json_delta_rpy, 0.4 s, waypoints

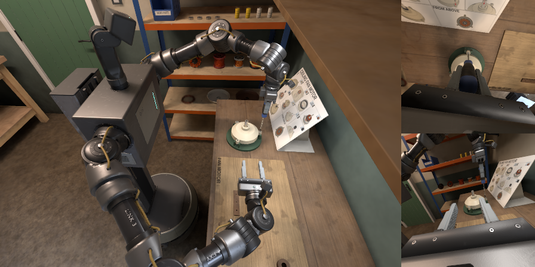R 551 -149 1010, 0 100 -1, 100 0 0, 50. L 644 176 1023, 0 0 -100, -12 -99 0, 29. Base. Camera 421 -573 1628, -10 68 -73, 99 10 -4

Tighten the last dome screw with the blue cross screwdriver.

{"right": {"position": {"x": 0.0, "y": 0.1, "z": 0.2}}, "left": {"position": {"x": 0.7, "y": -1.6, "z": 0.2}, "rotation": {"roll": -0.1, "pitch": 0.0, "yaw": 52.8}, "grip": 0.00}}
